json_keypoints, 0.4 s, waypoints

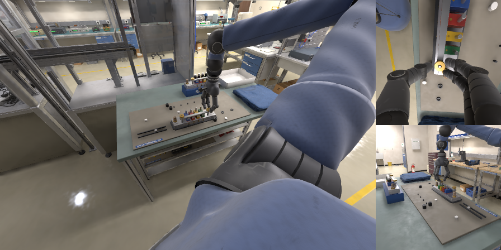R 443 -640 106, 0 0 -100, 91 -42 0, 27, tips 0 -25 177, 15 24 178, -15 24 178. Base. Head -48 44. Camera 107 -70 586, 48 -53 -70, -74 -67 0
{"arm": {"points": [443.7, -639.9, 226.1, 422.1, -630.1, 106.1, 464.8, -649.7, 106.0], "thumb": [0.0, -25.2, 176.7], "index": [15.2, 24.1, 178.3], "middle": [-15.2, 24.4, 178.2]}, "base": [0.0, 0.0, 0.000], "head": [-0.839, 0.766]}

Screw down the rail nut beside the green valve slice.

{"arm": {"points": [443.3, -641.1, 228.3, 419.1, -639.5, 108.4, 466.7, -642.5, 108.2], "thumb": [0.0, -25.1, 176.2], "index": [15.2, 23.9, 177.9], "middle": [-15.2, 24.3, 178.3]}, "head": [-0.838, 0.766]}
